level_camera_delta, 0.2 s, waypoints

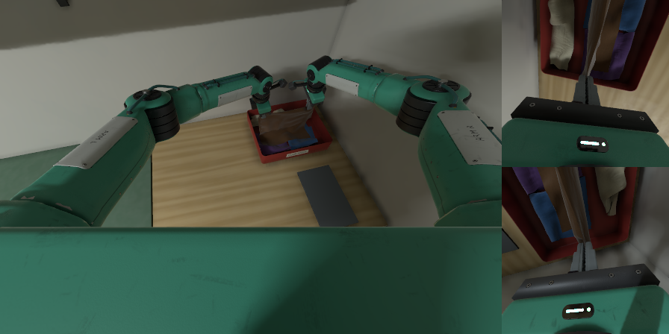R 261 634 679, 9 98 19, -23 -17 96, 3. L 54 635 627, 12 97 20, 24 17 -96, 2. Base. Head 0 60. Camera 815, 0 87 50, 100 0 0

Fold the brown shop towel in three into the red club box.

R498511509505500501499 L497511508505500501499 B500500500 E500500
